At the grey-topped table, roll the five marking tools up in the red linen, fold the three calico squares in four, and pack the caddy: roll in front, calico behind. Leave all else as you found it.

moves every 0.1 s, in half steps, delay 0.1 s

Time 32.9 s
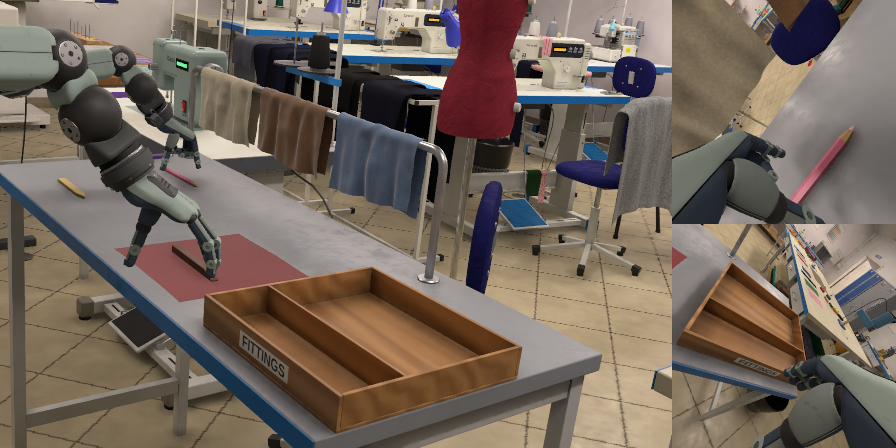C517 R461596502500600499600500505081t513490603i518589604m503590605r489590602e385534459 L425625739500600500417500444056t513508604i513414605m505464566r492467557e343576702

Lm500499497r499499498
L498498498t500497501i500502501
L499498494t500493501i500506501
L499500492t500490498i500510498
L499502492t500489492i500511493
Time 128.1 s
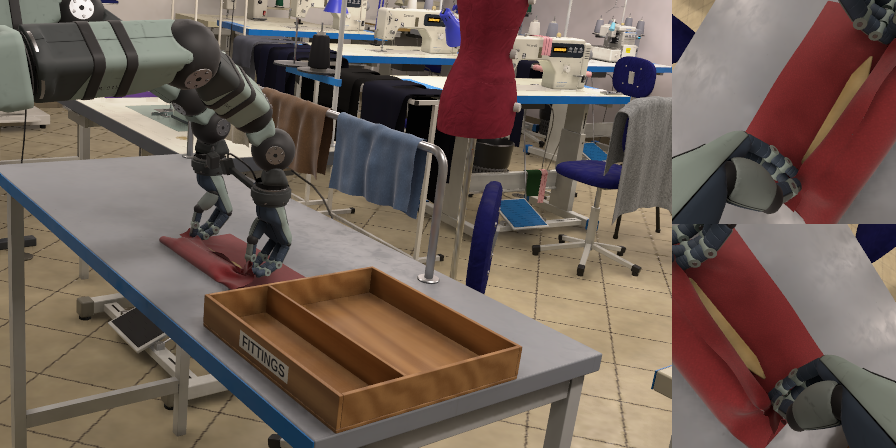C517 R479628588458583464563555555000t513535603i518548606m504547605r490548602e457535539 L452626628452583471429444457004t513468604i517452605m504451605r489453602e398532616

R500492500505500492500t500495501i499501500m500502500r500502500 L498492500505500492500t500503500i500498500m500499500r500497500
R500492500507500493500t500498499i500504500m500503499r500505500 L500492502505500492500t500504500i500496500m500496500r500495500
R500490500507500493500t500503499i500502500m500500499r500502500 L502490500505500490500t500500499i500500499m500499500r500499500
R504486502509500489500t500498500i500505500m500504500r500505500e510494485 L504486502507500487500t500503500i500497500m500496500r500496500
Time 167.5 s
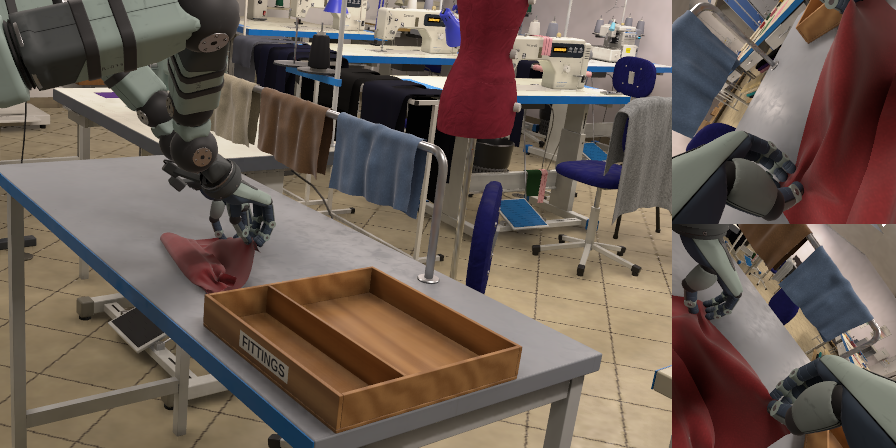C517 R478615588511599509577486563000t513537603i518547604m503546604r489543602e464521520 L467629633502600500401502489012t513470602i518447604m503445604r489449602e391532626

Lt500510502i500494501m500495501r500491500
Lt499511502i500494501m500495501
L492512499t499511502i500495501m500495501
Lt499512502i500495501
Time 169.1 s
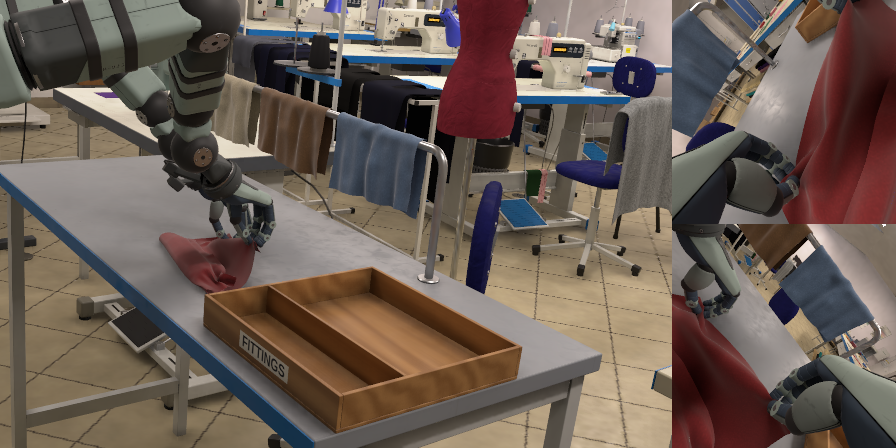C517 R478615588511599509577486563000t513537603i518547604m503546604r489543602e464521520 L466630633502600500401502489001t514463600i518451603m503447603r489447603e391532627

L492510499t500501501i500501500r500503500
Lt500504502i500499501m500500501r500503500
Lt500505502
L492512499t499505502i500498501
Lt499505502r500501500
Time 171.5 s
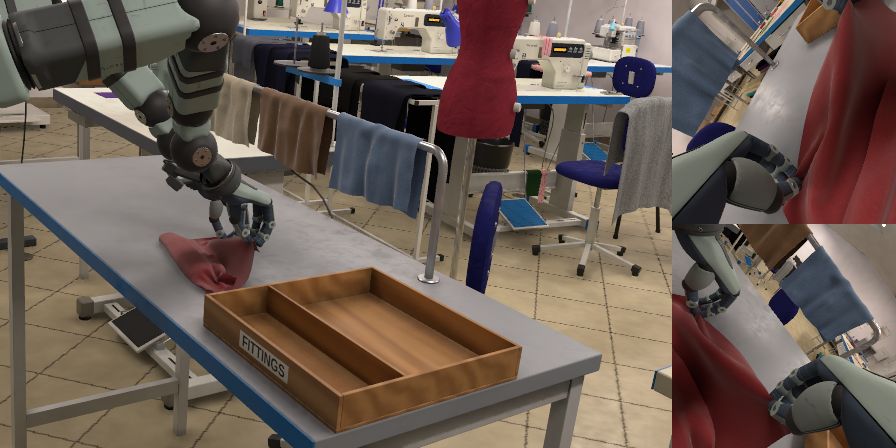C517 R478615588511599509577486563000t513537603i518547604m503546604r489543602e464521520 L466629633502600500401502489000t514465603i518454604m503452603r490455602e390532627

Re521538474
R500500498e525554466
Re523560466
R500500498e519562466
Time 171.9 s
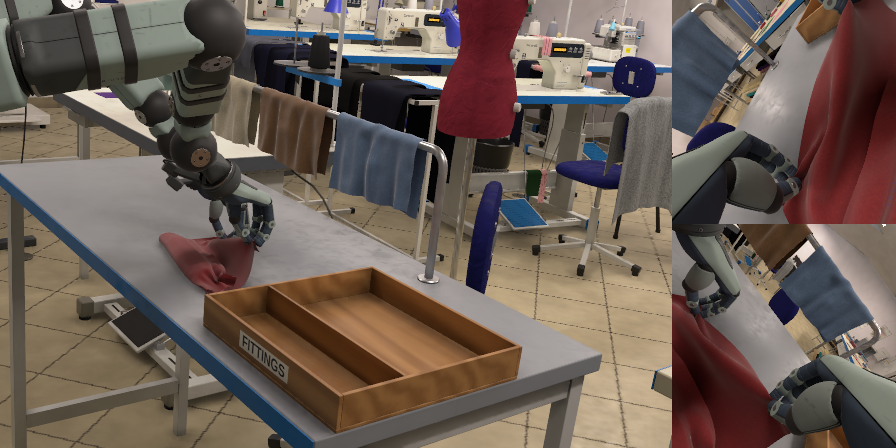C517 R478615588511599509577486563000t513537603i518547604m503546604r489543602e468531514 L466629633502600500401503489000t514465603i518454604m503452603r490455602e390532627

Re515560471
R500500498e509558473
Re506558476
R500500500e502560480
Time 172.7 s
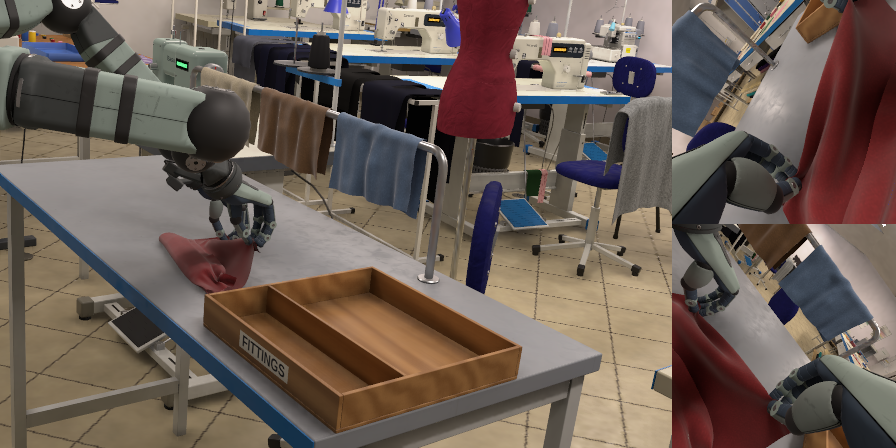C517 R478615588511599509577486563000t513537603i518547604m503546604r489543602e470556504 L466629633502600500401502489000t514465603i518454604m503452603r490455602e390532627

Re487558493
Re484558494
R498500500e482554496
Re488532497 L492510497
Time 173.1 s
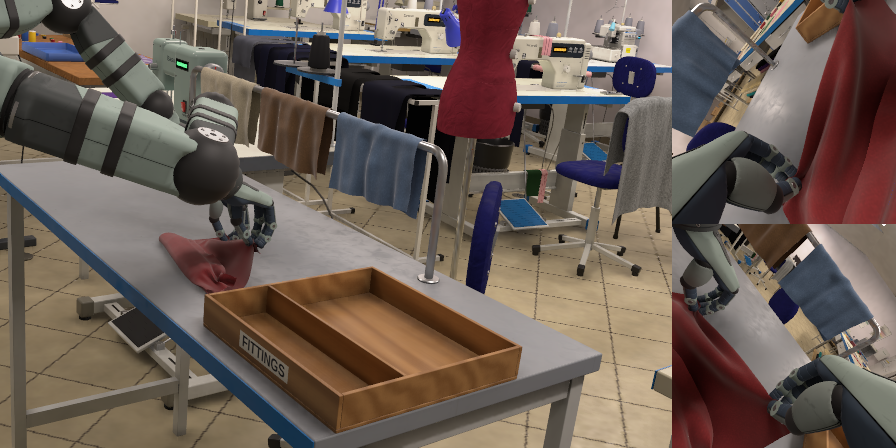C517 R478615588511599509577486563000t513537603i518547604m503546604r489543602e467568502 L466629633502600500401502489000t514465603i518454604m503452603r490455602e390532627

L490506497
R498498500502502498500 L490500497500496502500
R494498497 L488492497i499505498
R492496495502502498500 L486482497500494500500
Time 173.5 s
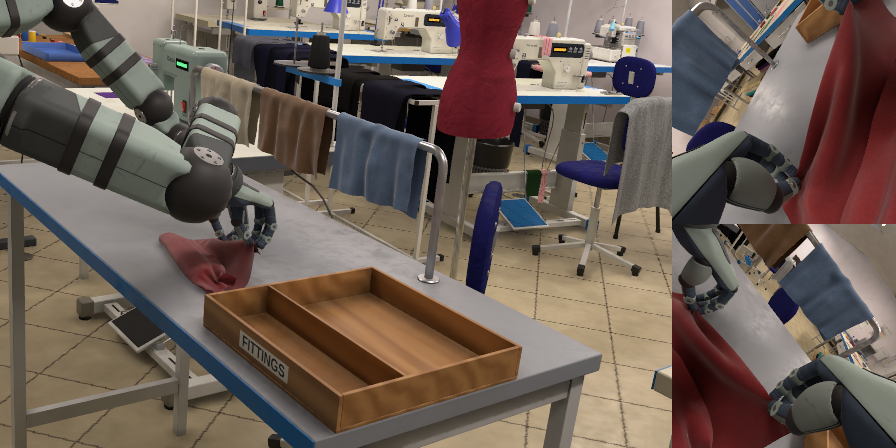C517 R478616588512599510577485562000t513537603i518547604m503546604r489543602e466570502 L465629632502600500401502488000t513464602i518453604m503452603r490455602e390530627

R490496495502504496500 L484476496502494498500
R491496493502504496500 L480476494502492496500i500506498
R488496495505502494500 L478478494501490492500
R492498495502502496500 L478480494501490490500
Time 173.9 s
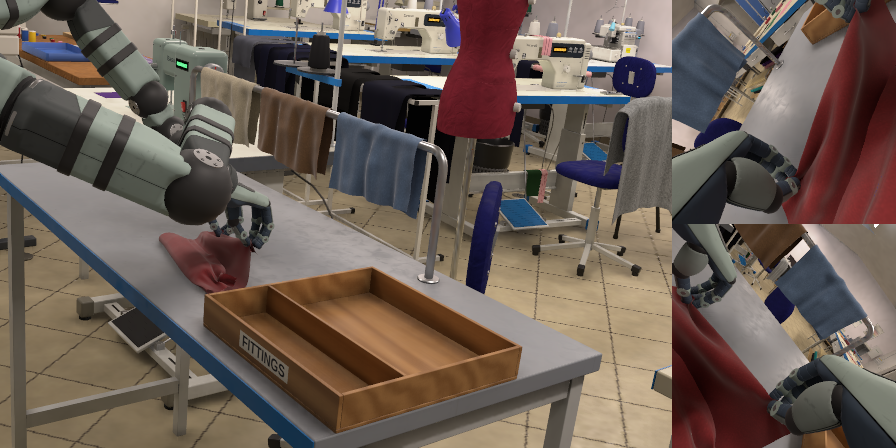C517 R477615587514598511578482560000t513537603i518547604m503546604r489543602e466570501 L462625632504600501402504483000t513464602i517453604m503452603r490455602e388524628

L476480494503490492500
L476480494503490494500
L477480492503492492500
R494498497502502498500 L477482492503492492500
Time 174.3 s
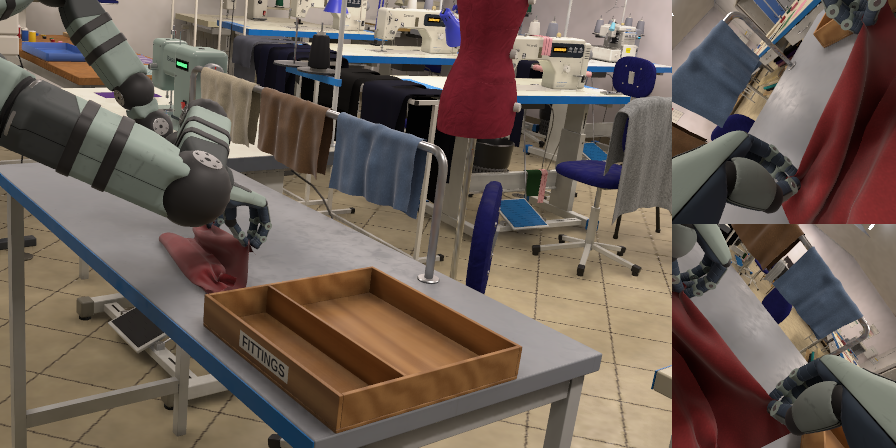C517 R476615586515598512578481559000t513537603i518547604m503546604r489543602e466571501 L457621630510599503404510475000t513464602i518453605m503452603r490455602e385519629

R491498493504502496500 L477484492503490492500
R485500490505504494500 L475486490503490490500
R481500488505504492500 L475488490503490488500
R477500488505504490500 L475494492503492488500
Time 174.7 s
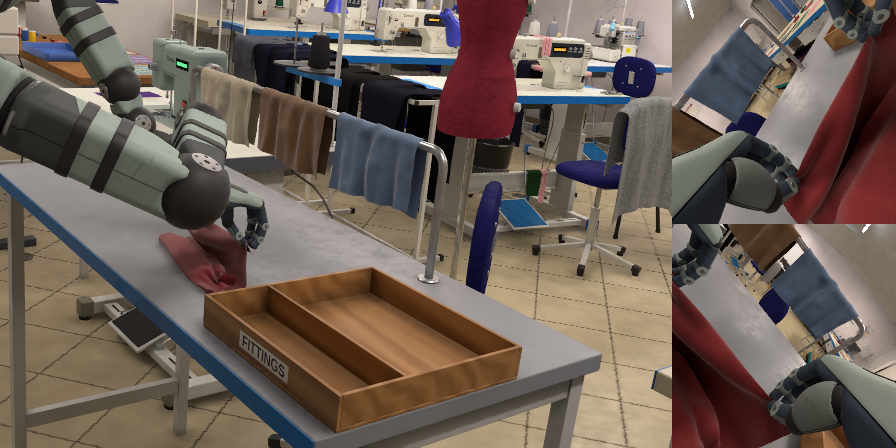C517 R474615585518597514579477557000t513537603i518547604m503546604r489543602e465572500 L453617629516598506407518469000t513464602i518453605m503452603r490455602e382516630

R477502486505504490500e488524495 L477498492505492488500
R477504488505504490500e486530495 L479500490505492486500
R479502488505504490500e488524495 L479502490505492486500
R477502488505504492500e497514494 L477504490505492486500
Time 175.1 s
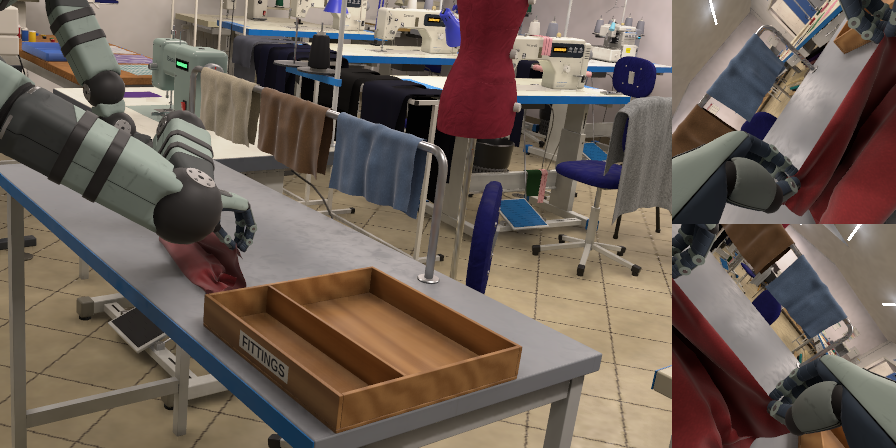C517 R470616583525595517579469554000t513537603i518547604m503546604r489543602e463578498 L448617627525596511411528464000t513464602i518453605m503452603r490455602e382518631

R477506488507504493500e501498492 L475508490505494486500
R477510490507504491500e510482497 L477510490505494486500
R477514488505504488500e513472507 L477512490505496488500
R479516488505504490500e513472515 L481512490505498488500
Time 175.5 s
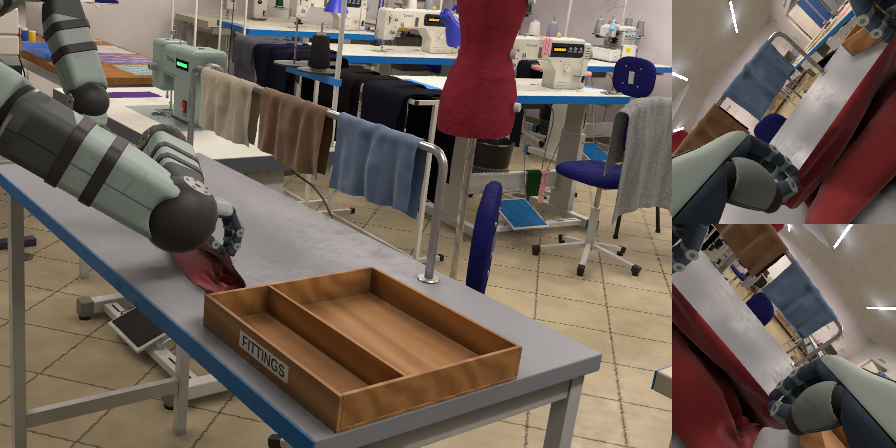C517 R466618580532592521578462550000t513537603i518547604m503546604r489543602e464576498 L444619625534593516416538461000t513463602i518453605m503452603r490455602e383521631

R481516488505502492500e510476519 L485512490505498490500
R483516488505502492500e506486519 L489510493503498494500m500501500
R485512490505502492500 L490506495503498494500
R487508493503502494500 L490504495502498496500
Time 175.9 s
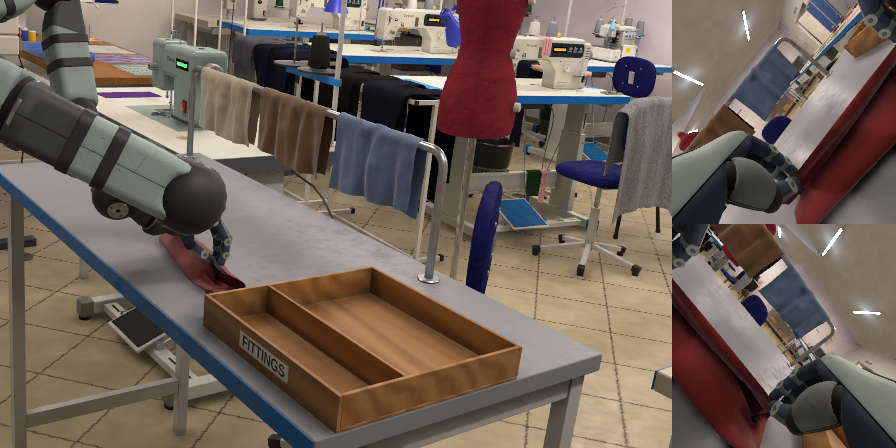C517 R463622578538589524576455547000t513537603i518547604m503546604r489543602e465573501 L441621624539590519419544461000t513463602i518453605m503453604r490455602e386524630

R490506495502502496500 L492504497502498496500
hold
hold
hold
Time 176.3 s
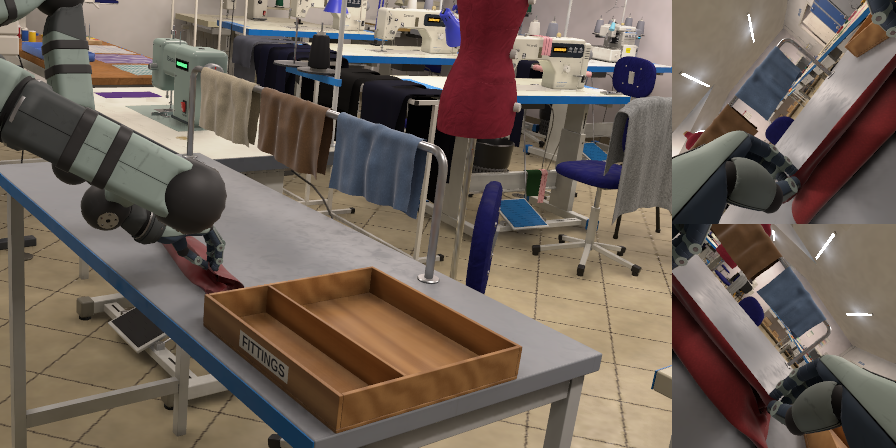C517 R461623577540588525576453545000t513537603i518547604m503546604r489543602e465573502 L440622623541589521420546461000t513463602i518453605m503453604r490455602e387525629

hold
R496500498 L496500498
R492504495498500500500 L494500495498500502500
R488506495498500502500 L493502493
R488508495498500504500 L493502491
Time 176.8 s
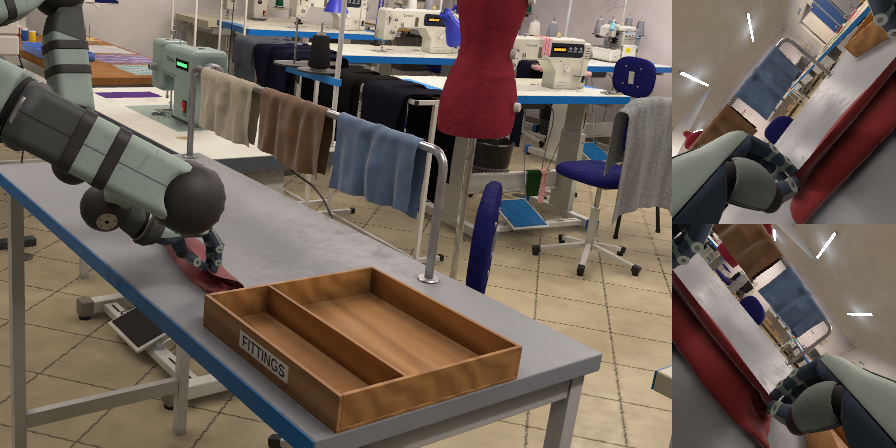C517 R460624577540589524576454546000t513537603i518547604m503546604r489543602e464574501 L440622622540589520420545461000t513463602i518453605m503453604r490455602e387526629

R486510495498500504500 L491504491500500502500
R486510495498498504500 L491506491498500504500
R486510495498498504500 L491508491
R488510495496500504500 L491508491498500502500
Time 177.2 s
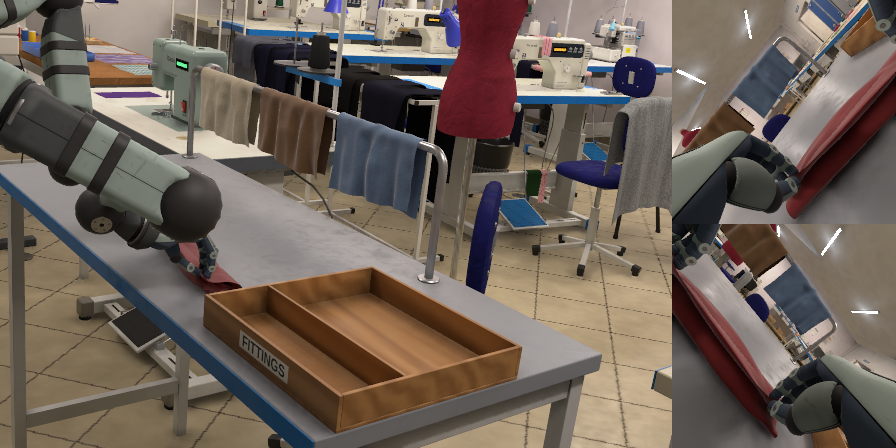C517 R458626576537590522577457547000t513537603i518547604m503546604r489543602e464576501 L438624621539590519419543460000t513463602i518453605m503453604r490455602e386527630

R489510493495500506500 L491508493498500504500
R491510493497500506500 L490508495
R490508495497500506500 L492506495500500502500
R492506497 L494504497
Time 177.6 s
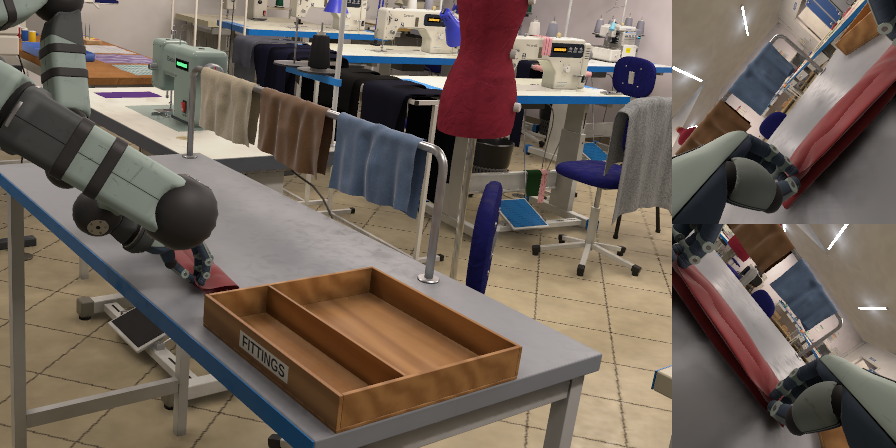C517 R456629574533592520579462548000t513537603i518547604m503546604r489543602e462578499 L437626620537591518418541460000t513463602i518453605m503453604r490455602e386529631

L496502500
R498498500500500500500
R498498500
hold
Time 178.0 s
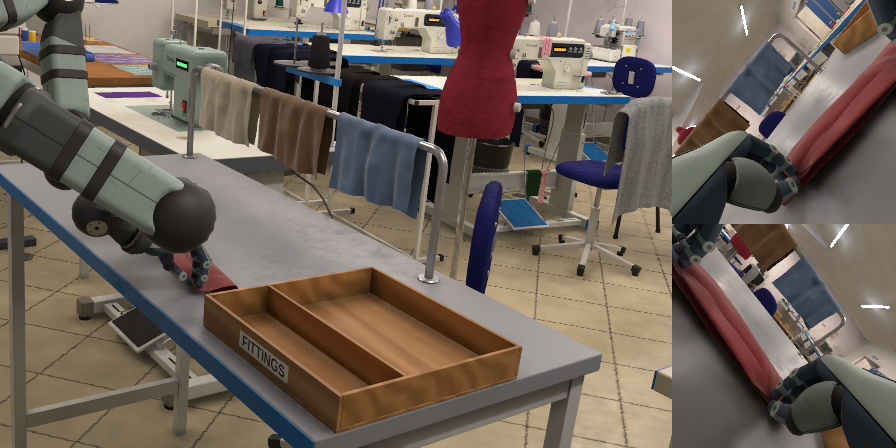C517 R456629574532593519579462548000t513537603i518547604m503546604r489543602e462579499 L436626620537591518418541460000t513463602i518453605m503453604r490455602e386529631

hold
hold
hold
R496498500
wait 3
R498496500498500504500t501507497i499494498m500499500 L498498498498500504500t501493498
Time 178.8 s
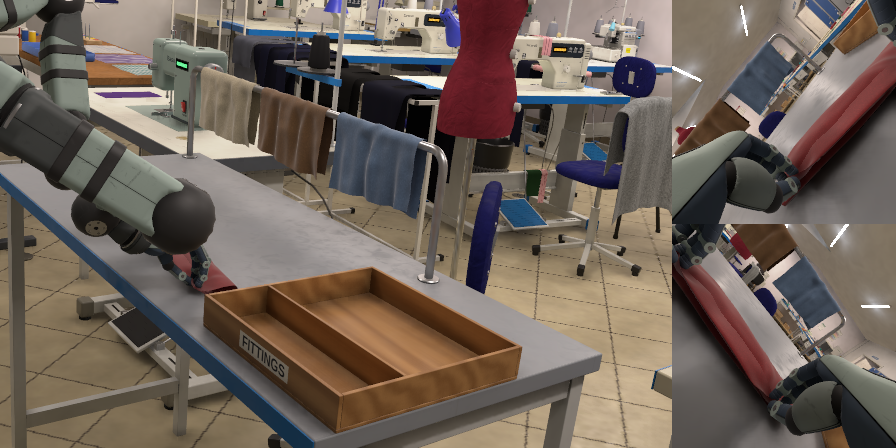C517 R456629574532593519579462548000t513537603i518547604m503546604r489543602e462579499 L436626620537591518418541460000t513463602i518453605m503453604r490455602e386529631

R500496500495500508500t500501499i499498499m500501500r500503500 L500496498495500508500
R500496500495500510500t500493501i500503500m500504501r500507500 L500496500495500510500t501497499i500504499m500499501r500499500
R500494500495500510500t500492502i500503501 L500494500495502510500t500504501i500500499m500498501r500496500
R498494500495500510500t500488502i500508501m500506501r500508500 L500494500495502510500t500512502i500494500m500494501r500491500
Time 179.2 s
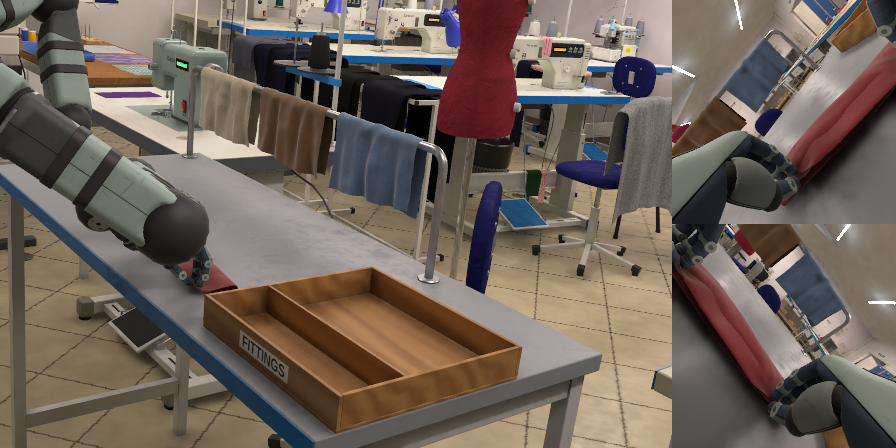C517 R456629575527595516581468549002t513534603i517547604m503548604r489547602e459584494 L436626619531594515416535459000t513463602i518453605m503452604r490455602e381529636

R500494500495500508500t500494501i500504501m500503501r500504500 L500494500495500510500t500509502i500497501m500498501r500495500e483502514
R498494502495500510500t500494500i500505500m500505500r500505500 L500496500497500510500t500509501i500494501m500495500r500494500
R500494502493500509500t500499500i500501500m500501500r500501500 L500496500495500510500t500504501i500498501m500498501r500498500
R498494500493498509500t500496500i500504500m500504500r500504500 L500494500495500510500t500505500i500495500m500495500r500495500
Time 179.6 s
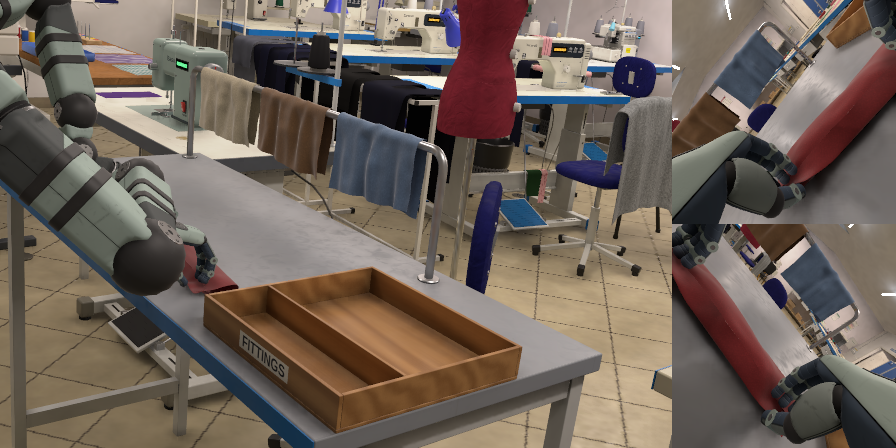C517 R456628575520597512583477550016t513525604i517554605m503553605r489554602e450595490 L437625619525596512413527458013t513473604i518448605m503448605r490448602e378528638

R500494498495500510500t500499500i500501500m500502500r500502500 L500494500495500512500t500501500i500499500m500499500r500499500
R500496500495500510500t500495500i500505500m500505500r500505500e452538499 L500492500495500512500t500504500i500496500m500496500r500496500
R500496498495500510500t500499500i500501500m500501500r500501500 L500492500495500512500t500501500i500499500m500499500r500499500e496494502
R500496498495500508500t500496500i500504500m500504500r500504500 L500494500495500510500t500504500i500496500m500496500r500496500
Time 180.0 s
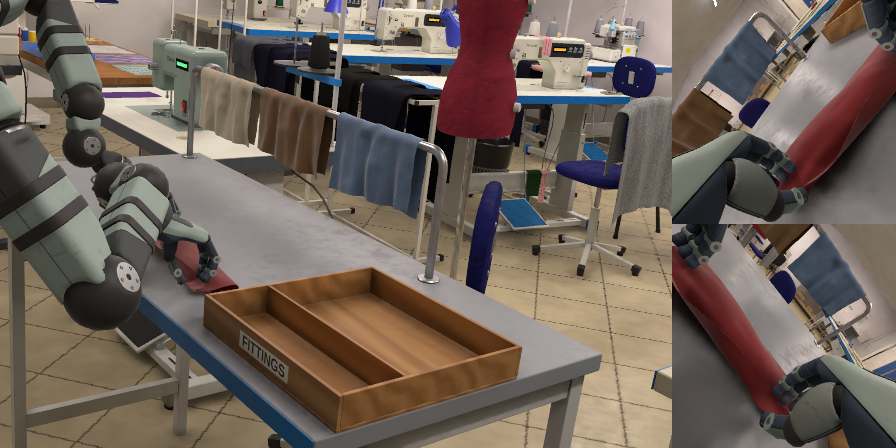C517 R456627575512599507585486551023t512522604i517557605m503557605r489557602e438605490 L437624620516598508412518457020t513477604i518444606m503444605r490444602e377526638

R500498498496500504500t500494500i500506500m500506500r500506500e475516506 L498498500497500508500t500507500i500493500m500494500r500493500
Re496502502 L498498500t500507500m500493500
R498498498500500500500
hold
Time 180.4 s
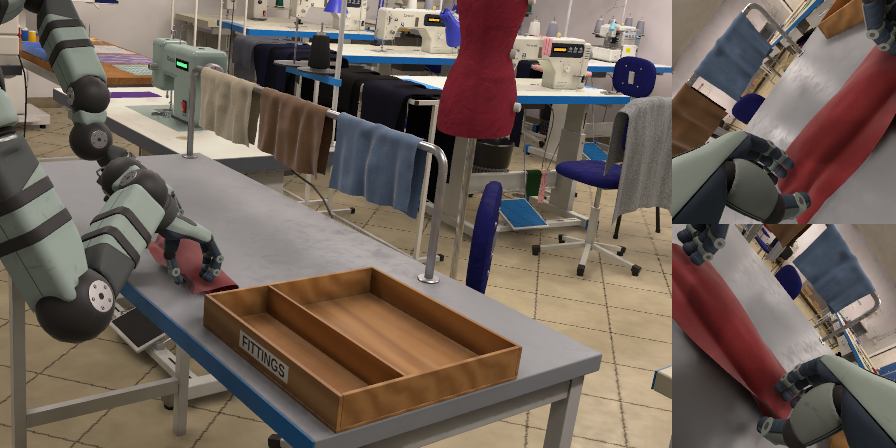C517 R456627575509599505585490551034t512517604i518563605m503563605r489563602e434607491 L436624620512599506411513457032t512483604i518438606m503438605r490437602e377525638

hold
R498492500e498500500 L498494500t500501500r500499500
R498484498e488506501 L498488500498500502500t500501500i500499500m500499500
R496478498500500502500e484508500 L500480498497500506500t500505500i500496500m500496500r500496500
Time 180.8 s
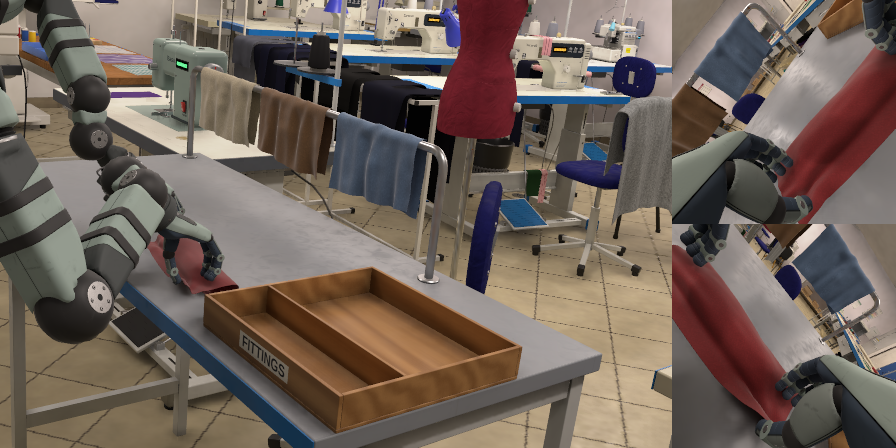C517 R456626575509599505585490551035t512516604i518563605m503563605r489564602e433608491 L436623620512599506411513457035t512484604i518437606m503437605r490436602e377525638

R496472498e486506501 L500476498497500506500t500501500i500499500m500499500r500499500
R501472494498500502500e492504501 L503478494497500506500t500504500i500496500m500496500r500496500
R505474492e498502500 L505482492497498506500t500501500i500499500m500499500r500499500
R507478493498498502500 L507484491497498506500t500505500i500495500m500496500r500495500
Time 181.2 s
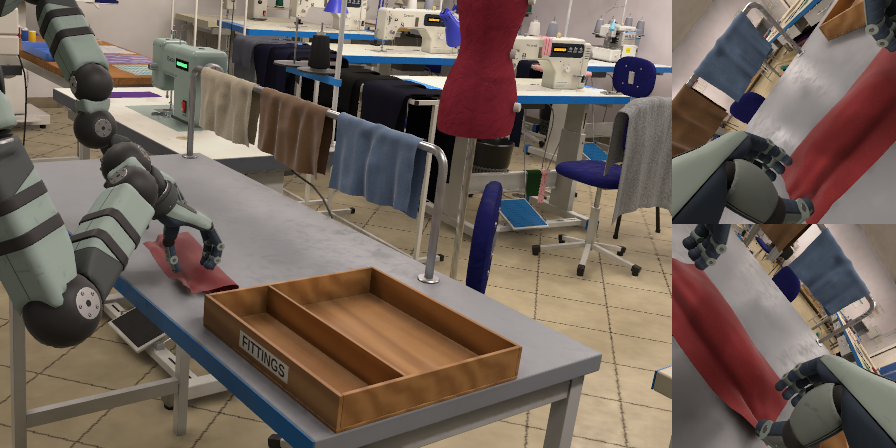C517 R456621574506600504585493551035t512516604i518563605m503563605r489564602e430609491 L437619619507600504411508456041t512487604i518434606m503433605r490433602e377521636

R509480491t500499500 L509486489t500501500i500499500m500499500r500499500
R515480487500496500500 L509490487500500504500t500504500i500496500m500496500r500496500
R524474484498492500500i500501500m500501500r500501500 L507494487500500504500t501506500i500494500m500494500r500494500
R536466477496490502500 L505496490t501507500i500493500m500493500r500493500
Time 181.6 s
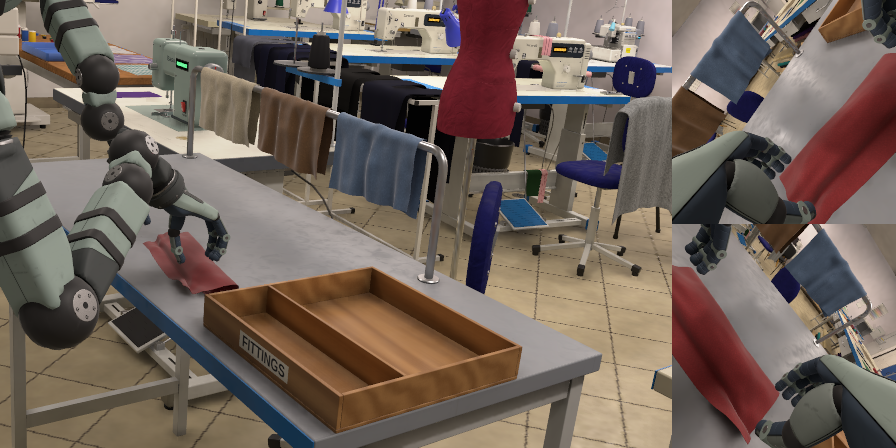C517 R458617572505600503584494554036t512515604i518563605m503563605r489564602e430609490 L439617617504600502411505455047t512491604i518431606m503430605r490430602e379519634

R545458472496490502500t500499500r500502500 Lt500501500i500499500m500499500r500499500
R535464475496492502500i500501500m500501500 Lt500502500i500499500m500499500r500499500
R515480487498496500500 L500498498500500502500t500502500i500498500m500498500r500499500
hold
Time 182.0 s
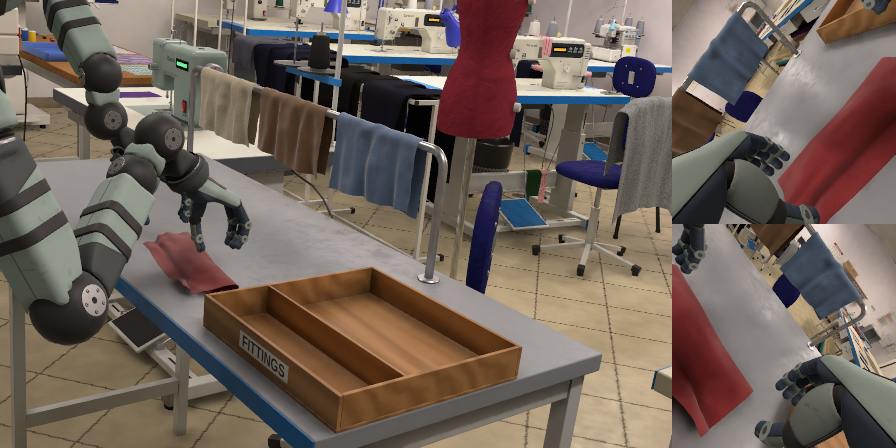C517 R466610567502600501580498560038t512514604i518564605m503565605r489565602e433608492 L440617616503600502411504455056t513495605i518427606m503426605r490426602e380519633

R498498498 Lm500498500r500498500
hold
R498498500
hold
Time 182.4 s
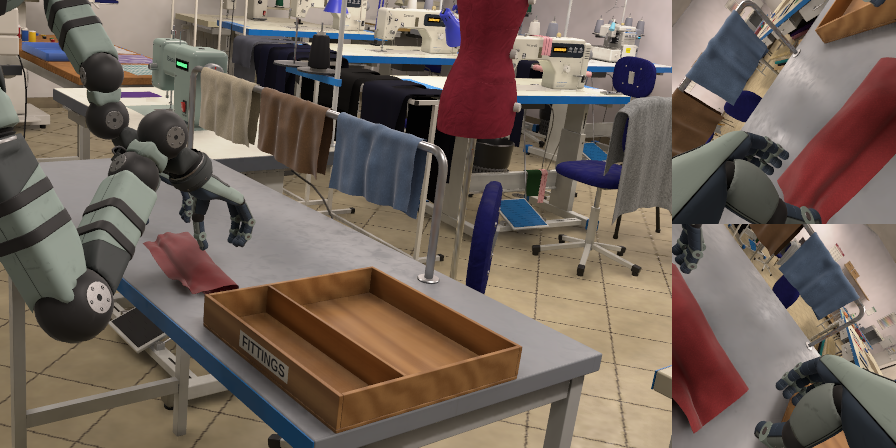C517 R466609567503600501580497560038t512514604i518565605m503565605r489566602e434607492 L440616616503600502411503455060t513497605i518424606m503424605r489424602e380518633

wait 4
R498498500
R504492504500498496500
R511482511503498488500
R516472518504498482500
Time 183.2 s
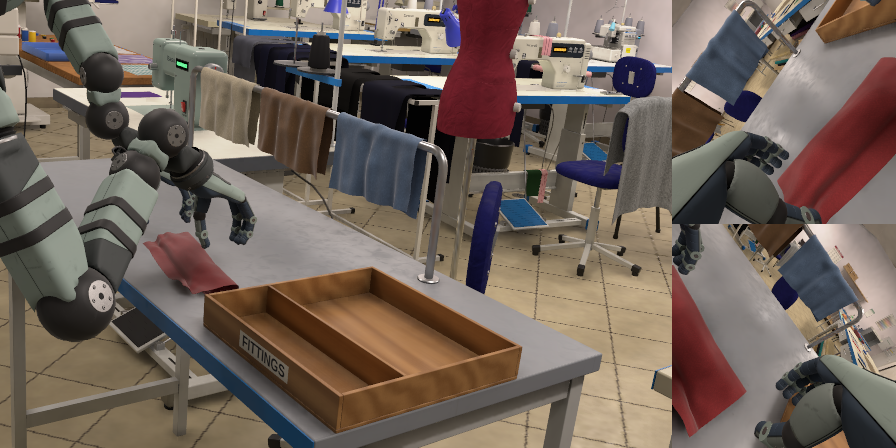C517 R468608568506600502579494561038t512514604i518565605m503565605r489566602e435607492 L440616616503600502411503455060t513497605i518424606m503424605r489424602e380518633

R524460526506496476500
R529448535509494469500
R528436541512490463500e546466502
R528426547512486461500e548462505
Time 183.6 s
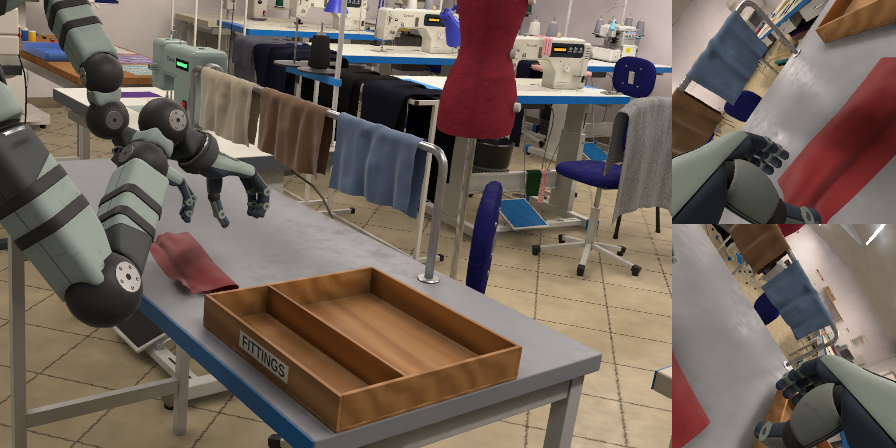C517 R475597576528596509573473563038t512514604i518565605m503565605r489566602e445600492 L440616616503600502411503455060t513497605i518424606m503424605r489424602e380518633

R523422550514484459500e550452503
R519420552514480457500
R511426549512474459500e555434491
R506430547510470461500e552428487
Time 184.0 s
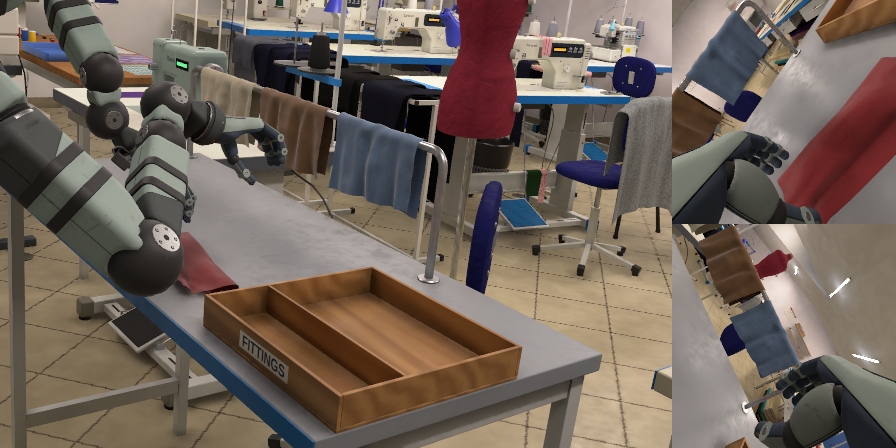C517 R481580587554581523550447568038t512514604i518565605m503565605r489566602e458586491 L440616616503600502411503455060t513497605i518424606m503424605r489424602e380518633

R502442538507468469500e546422480
R503458526500468476500e543416474
R507474511494470483500e537410469
R515490491489472491500e526410460
